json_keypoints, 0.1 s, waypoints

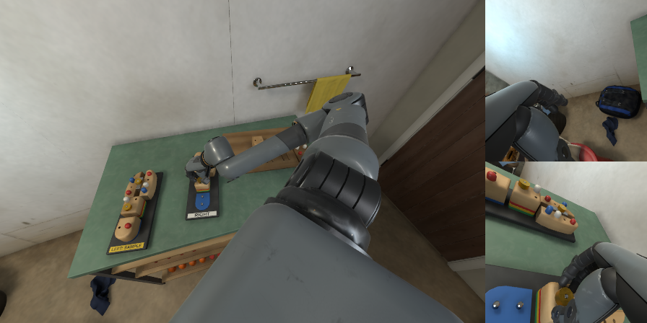R 451 -241 88, -1 -1 -100, 96 26 -1, 28, tips 16 24 123, 25 68 125, 6 69 124, -13 41 60. L 414 443 356, 0 0 -100, -100 0 0, 96, tips 17 13 122, 29 -106 123, 6 -107 125, -18 -107 121. Base. Head -52 50. Camera 97 -61 630, 39 -51 -77, -79 -61 0
{"right": {"points": [452.2, -239.3, 208.4, 428.1, -246.8, 88.7, 474.1, -234.3, 88.2], "thumb": [16.1, 24.4, 123.3], "index": [25.5, 68.5, 124.8], "middle": [5.6, 68.6, 124.1], "ring": [-13.3, 40.8, 59.8]}, "left": {"points": [414.0, 442.9, 476.4, 356.0, 442.9, 356.4, 472.0, 442.8, 356.5], "thumb": [16.9, 12.7, 121.9], "index": [29.1, -106.0, 123.5], "middle": [5.6, -107.0, 124.6], "ring": [-18.0, -107.0, 121.0]}, "base": [0.0, 0.0, 0.000], "head": [-0.911, 0.873]}

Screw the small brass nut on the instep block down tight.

{"right": {"points": [453.6, -242.3, 208.5, 436.8, -261.2, 88.8, 467.8, -224.5, 88.3], "thumb": [16.2, 23.9, 123.3], "index": [25.2, 68.9, 124.8], "middle": [5.6, 69.1, 124.1], "ring": [-13.2, 40.4, 66.9]}, "left": {"points": [414.6, 442.4, 476.1, 356.6, 442.4, 356.1, 472.6, 442.3, 356.1]}, "base": [0.0, -0.1, 0.000], "head": [-0.902, 0.872]}
